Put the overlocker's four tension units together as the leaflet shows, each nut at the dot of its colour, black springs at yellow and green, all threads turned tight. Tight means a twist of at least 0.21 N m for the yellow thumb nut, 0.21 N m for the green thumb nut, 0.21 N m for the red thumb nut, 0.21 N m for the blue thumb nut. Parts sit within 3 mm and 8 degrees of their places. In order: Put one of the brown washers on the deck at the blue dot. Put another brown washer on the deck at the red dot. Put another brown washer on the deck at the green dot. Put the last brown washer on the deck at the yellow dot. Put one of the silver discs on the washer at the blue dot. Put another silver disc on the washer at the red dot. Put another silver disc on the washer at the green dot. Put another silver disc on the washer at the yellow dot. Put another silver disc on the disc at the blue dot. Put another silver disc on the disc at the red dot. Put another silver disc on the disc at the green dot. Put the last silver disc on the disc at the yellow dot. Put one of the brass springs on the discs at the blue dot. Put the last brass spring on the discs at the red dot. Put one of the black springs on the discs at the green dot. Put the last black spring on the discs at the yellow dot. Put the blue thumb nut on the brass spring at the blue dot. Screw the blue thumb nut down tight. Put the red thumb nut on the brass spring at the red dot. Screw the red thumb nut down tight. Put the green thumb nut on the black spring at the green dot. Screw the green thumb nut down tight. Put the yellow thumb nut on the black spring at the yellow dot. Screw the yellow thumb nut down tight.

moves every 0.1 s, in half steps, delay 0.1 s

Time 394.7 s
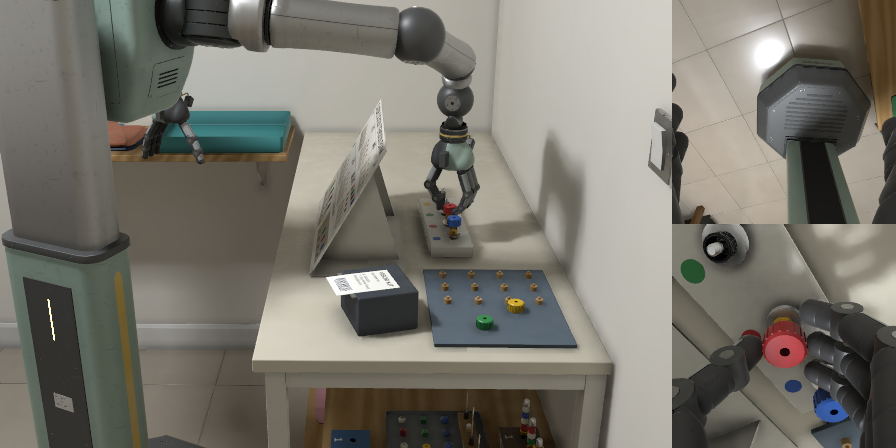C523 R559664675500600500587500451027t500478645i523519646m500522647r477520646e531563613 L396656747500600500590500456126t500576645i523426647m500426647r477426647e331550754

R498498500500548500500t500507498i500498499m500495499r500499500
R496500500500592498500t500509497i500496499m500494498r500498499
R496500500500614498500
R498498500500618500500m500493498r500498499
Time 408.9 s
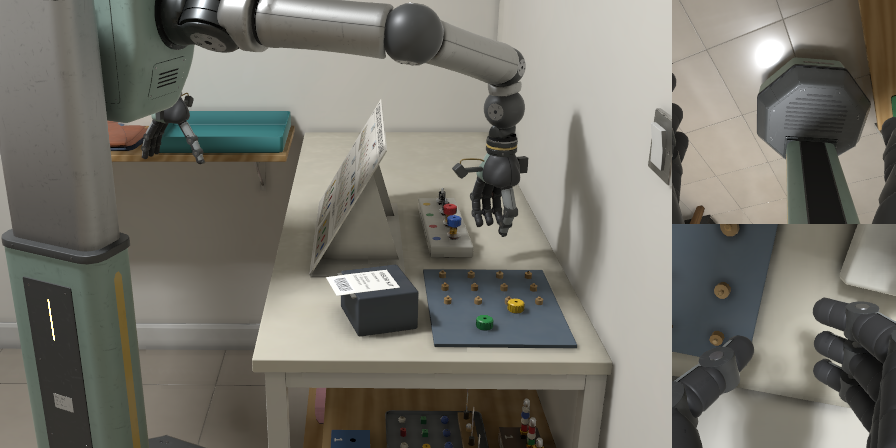C523 R577659633500600500462500593039t500471645i523527646m500528646r477527646e527558586 L396656747500600500590500456126t500576645i523426647m500426647r477426647e331550754

R508500444500414498500
R504502444500414498500
R498502444500414500500
R492502444500412500500
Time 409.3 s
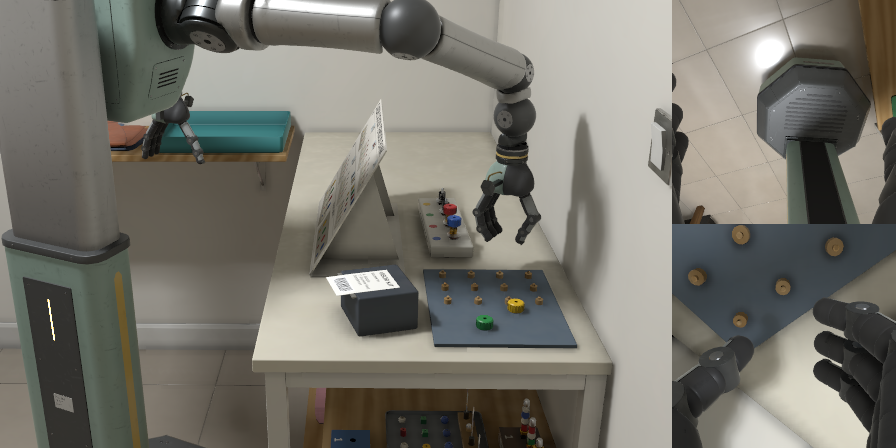C523 R579660621500600500414500552039t500471645i523527646m500528646r477527646e525554581 L396656747500600500590500456126t500576645i523426647m500426647r477426647e331550754

R488500446500414498500
R482500447500414498500
R478502445500414500500
R476502445500416500500e485480475
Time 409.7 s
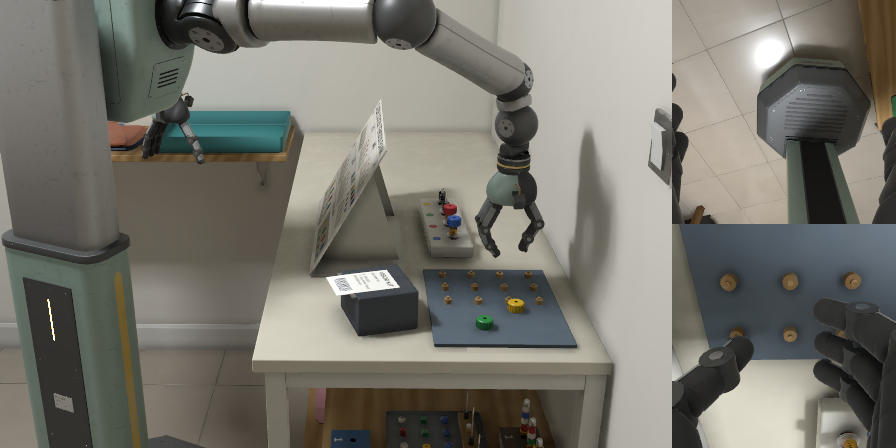C523 R577661609500600500401500489039t500471645i523527646m500528646r477527646e522548576 L396656747500600500590500456126t500576645i523426647m500426647r477426647e331550754

R476502443500414500500
R476502441500412500500
R471502437500412500500
R469502437500416500500
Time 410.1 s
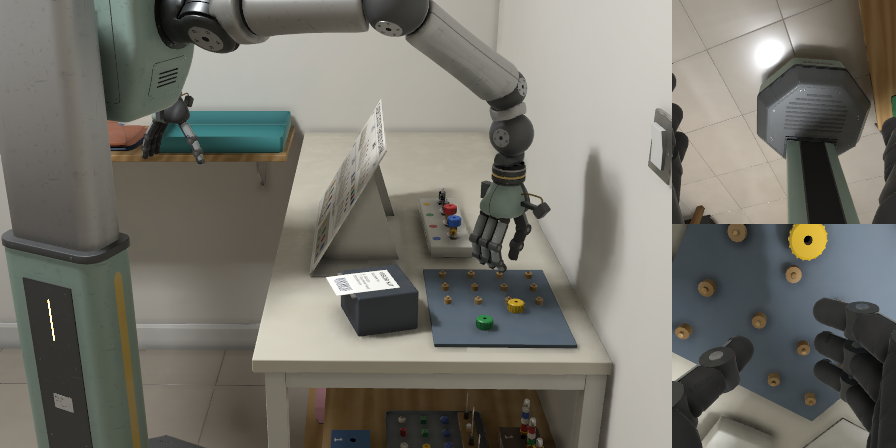C523 R572662597500600500427500431039t500471645i523527646m500528646r477527646e519542570 L396656747500600500590500456126t500576645i523426647m500426647r477426647e331550754

R469502431500414500500
R467504425500412500500
R467506421500418500500e486474489
R467516421500434500500
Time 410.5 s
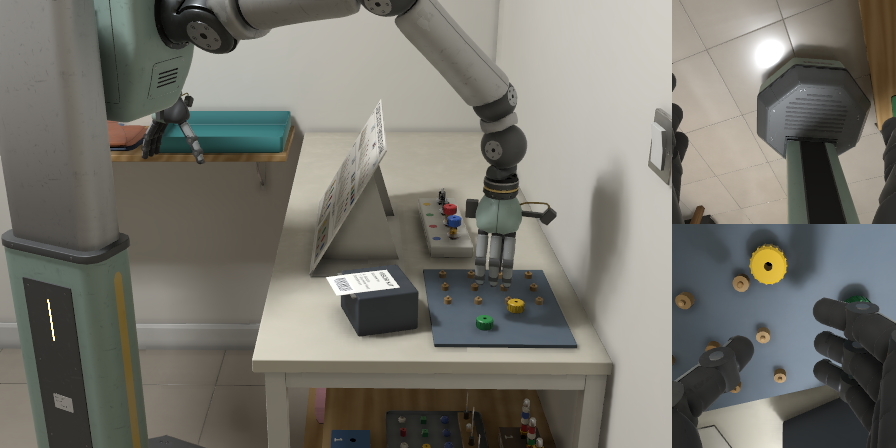C523 R566663582500600500483500401039t500471645i523527646m500528646r477527646e515535567 L396656747500600500590500456126t500576645i523426647m500426647r477426647e331550754

R469524433502454500500
R480528459500474500500
R494524488
R498516500
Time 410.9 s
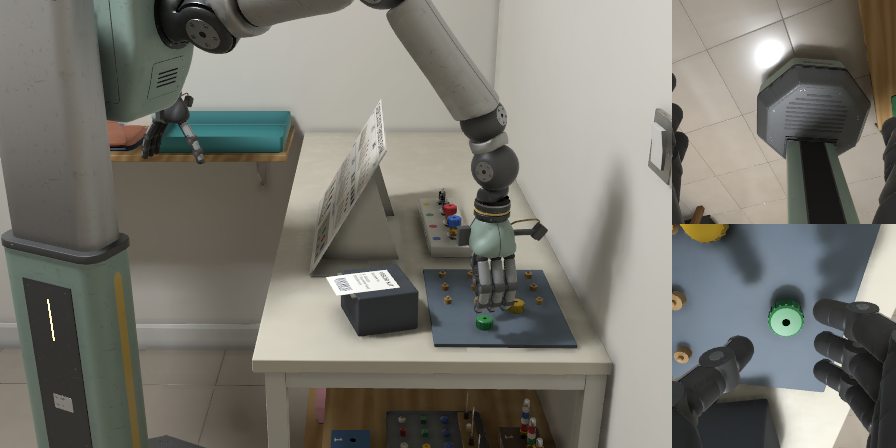C523 R561668568499600500520500402039t500471645i523527646m500528646r477527646e514533566 L396656747500600500590500456126t500576645i523426647m500426647r477426647e331550754

hold
hold
hold
R498508498
